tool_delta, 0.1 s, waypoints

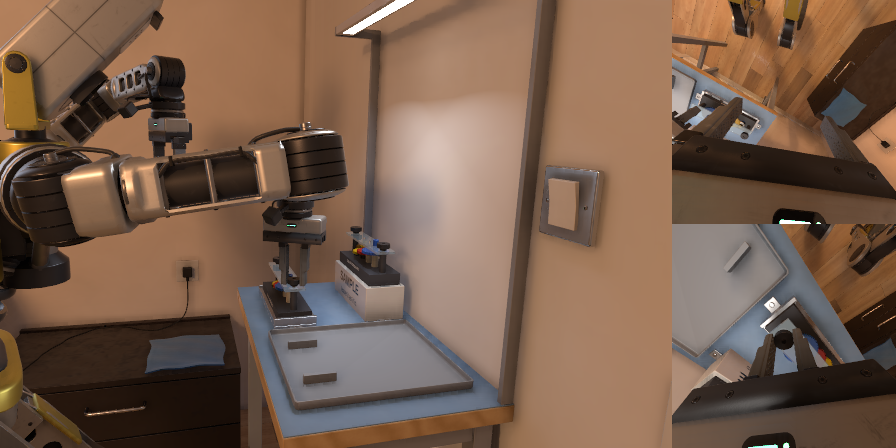R -71 276 908, 0 100 0, -98 0 18, 25. L -340 104 1020, 0 100 0, -60 0 80, 110. Base. Camera 1168, 1 18 98, 100 -3 0

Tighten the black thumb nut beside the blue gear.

R500500500500500522475 L500500500 B499500500
